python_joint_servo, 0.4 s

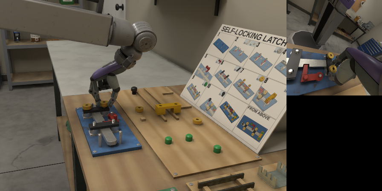R joints -64 79 270 21 -109 -145, 282 595 48, 0 0 -100, -86 -50 0, 19, tips 15 30 122, 24 62 123, 6 65 123, -8 29 72, -16 31 63. Torso joints 705. Base. Camera 920 86 376, -64 68 -35, 72 69 3
arm.servo_j([-1.121, 1.371, 0.270, 0.363, -1.904, -2.522])
arm.gripper.move(0.019)
arm.move_thumb(0.015, 0.030, 0.122)
arm.move_index(0.024, 0.062, 0.123)
arm.move_middle(0.006, 0.065, 0.123)
arm.move_ring(-0.008, 0.029, 0.072)
arm.move_little(-0.016, 0.031, 0.063)
torso.move(0.705)
base.move(0.000, 0.000, 0.000)

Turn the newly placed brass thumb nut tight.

arm.servo_j([-1.034, 1.351, 0.200, 0.630, -1.508, -1.860])
arm.gripper.move(0.004)
arm.move_thumb(0.017, 0.041, 0.118)
arm.move_index(0.023, 0.058, 0.122)
arm.move_middle(0.006, 0.059, 0.121)
arm.move_ring(-0.008, 0.028, 0.067)
arm.move_little(-0.016, 0.030, 0.060)
